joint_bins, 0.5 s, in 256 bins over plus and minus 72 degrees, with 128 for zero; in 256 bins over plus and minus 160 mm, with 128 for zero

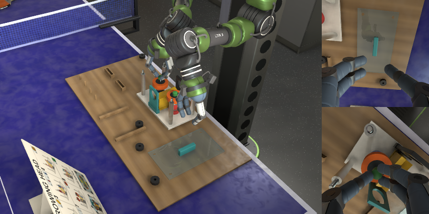R joints -53 3 91 -39 -100 -84, 367 51 129, -1 1 -100, -67 74 1, 6, tips 0 -12 144, 12 12 145, -12 11 145. L joints 8 -3 106 -40 -95 -104, 440 342 179, 0 0 -100, 0 100 0, 29, tips 0 24 145, 12 -22 147, -12 -22 147. Torso joints 759. Base. Camera 948 938 901, -42 -62 -66, -84 54 2

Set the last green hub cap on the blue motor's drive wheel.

118 132 118 111 121 135 0 128 128 128 128 128 128 128 128 128 128 128 128 128 128 128 58 128 128 128 128 128 128 128 128 128 128 128 128 128
